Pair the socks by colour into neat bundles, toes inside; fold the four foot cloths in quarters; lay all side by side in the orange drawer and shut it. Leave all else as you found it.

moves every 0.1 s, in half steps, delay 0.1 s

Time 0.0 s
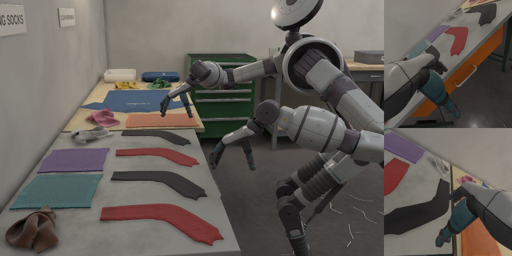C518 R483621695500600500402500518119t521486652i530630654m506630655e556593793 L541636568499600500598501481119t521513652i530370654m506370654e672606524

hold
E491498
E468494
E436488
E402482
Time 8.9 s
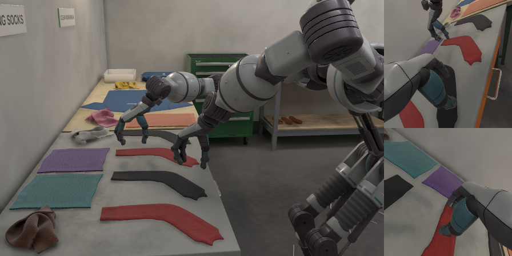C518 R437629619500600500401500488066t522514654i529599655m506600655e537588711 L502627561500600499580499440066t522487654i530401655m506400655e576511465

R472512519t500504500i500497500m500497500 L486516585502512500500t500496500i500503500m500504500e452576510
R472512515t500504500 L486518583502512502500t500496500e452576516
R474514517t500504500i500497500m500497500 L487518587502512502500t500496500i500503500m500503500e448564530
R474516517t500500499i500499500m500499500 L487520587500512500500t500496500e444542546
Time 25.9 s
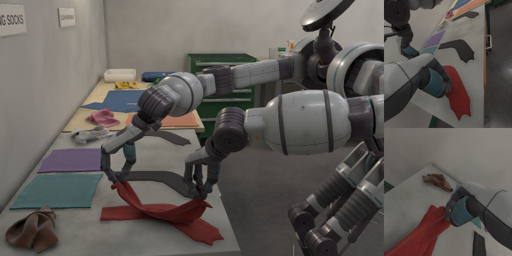C518 R447616503500600500401500487000t523554650i529572654m506567652e527562610 L509617480500600500567500426000t521444650i529433654m506435653e632544433

R502458514 L502458514
R508464519 L506462521
R509464525 L509464527
R510468537 L512468536
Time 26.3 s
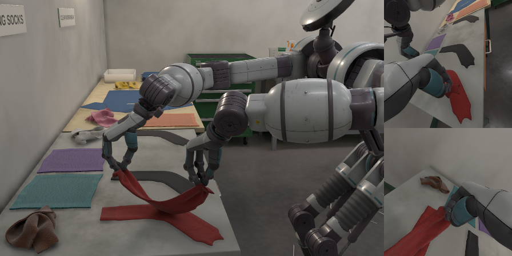C518 R448608507500600500401500487000t523554650i529572654m506567652e524558616 L510609485500600500567500426000t521444650i529433654m506435653e633542433

R513474544 L515474544
R514486548e483492560 L515484546
R515496546 L515496546e498504500
R515508546 L515506544e498508500
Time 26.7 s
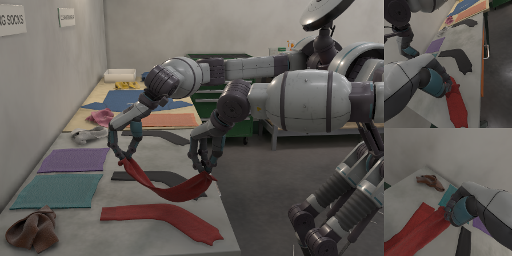C518 R451604517499600500401499487000t523554650i529572654m506567652e520556629 L514605494500600500567500426000t521444650i529433654m506435653e634542433

R515518542 L515512542
R509514527 L509508527
hold
hold
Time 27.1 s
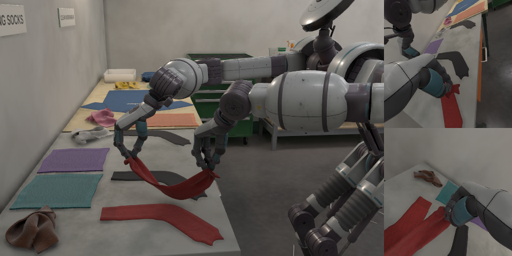C518 R453606523500600500401500487000t523554650i529572654m506567652e519559636 L516607500500600500567500426000t521444650i529433654m506435653e633542433

hold
hold
hold
R500498502 L500500502
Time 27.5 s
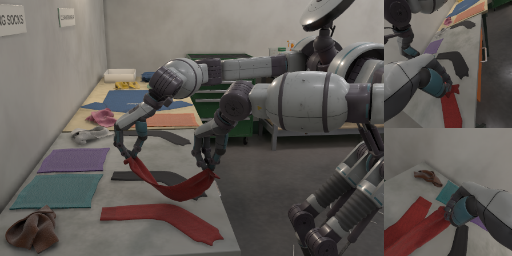C518 R453606523500600500401500487000t523554650i529572654m506567652e519558636 L516607500500600500567500426000t521444650i529433654m506435653e633542433

L500500502
hold
hold
hold
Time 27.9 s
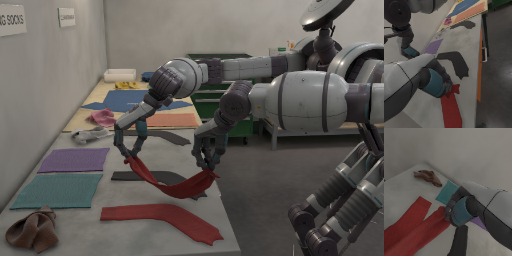C518 R453606523500600500401500487000t523554650i529572654m506567652e519558636 L516607500500600500567500426000t521444650i529433654m506435653e633542433

hold
hold
hold
hold
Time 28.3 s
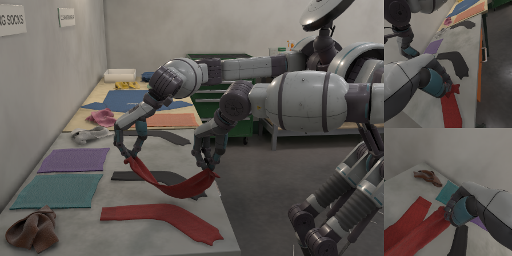C518 R453606523500600500401500487000t523554650i529572654m506567652e519558636 L516607500500600500567500426000t521444650i529433654m506435653e633542433

hold
hold
hold
R498516498 L498516498
